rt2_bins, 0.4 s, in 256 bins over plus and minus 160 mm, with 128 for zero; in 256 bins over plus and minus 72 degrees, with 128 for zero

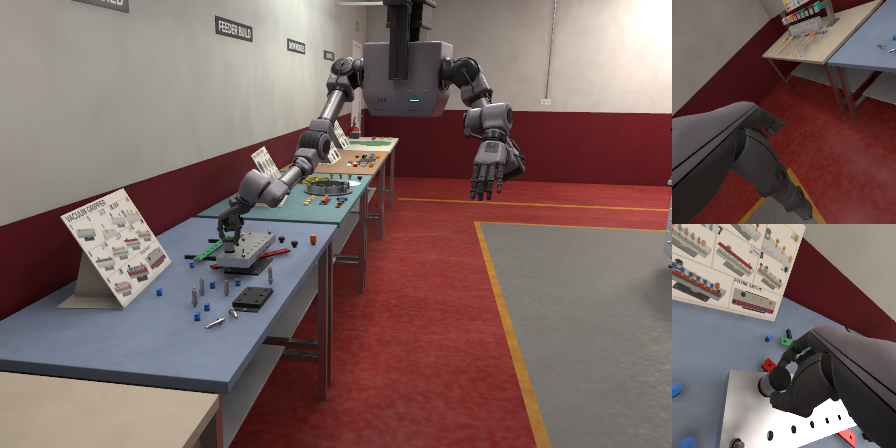R 566 -400 121, 0 -1 -100, -27 -96 0, 17, tips 14 25 124, 23 71 125, 5 44 67, -11 40 59, -27 37 54. L 498 375 335, 0 0 -100, -100 0 0, 96, tips 15 12 123, 26 -105 124, 5 -106 125, -16 -106 122, -40 -102 103. Base. Camera 2029 629 615, -89 -40 -24, -41 91 1

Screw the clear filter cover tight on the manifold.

0 129 126 127 129 128 165 199 128 127 128 128 129 128 128 128 129 128 127 129 128 128 129 128 128 128 128 128 128 0 128 128 128 128 128 128 128 128 128 128 128 128 128 128 128 128 128 128
